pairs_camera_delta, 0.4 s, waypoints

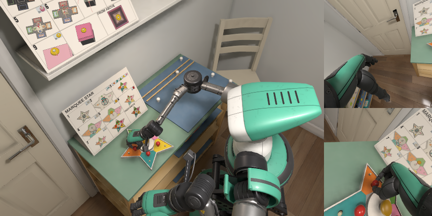R -143 208 1262, -2 62 78, -98 -17 12, 7, tips 15 32 123, 15 62 125, 7 45 63, -10 43 56, -22 42 51. L -17 294 700, 0 62 78, 100 3 -3, 96, tips 15 12 123, 21 -106 124, 4 -106 125, -13 -107 122, -28 -104 102. Base. Camera 1158, 0 -62 -78

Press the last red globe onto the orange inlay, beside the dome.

R: position x=+0 y=-3 z=-3 rotation rx=+0.1 ry=+0.6 rz=-0.4 grip=-7 thumb thumb_x=+5 thumb_y=+31 thumb_z=-13 index index_x=+6 index_y=-30 index_z=-14 middle middle_x=+0 middle_y=+0 middle_z=+0 ring ring_x=+0 ring_y=+0 ring_z=+0 little little_x=+0 little_y=+0 little_z=+0 | L: position x=-3 y=+0 z=+1 rotation rx=+0.0 ry=+0.1 rz=-0.1 | base forward=+0 left=+0 turn_left=+0.0
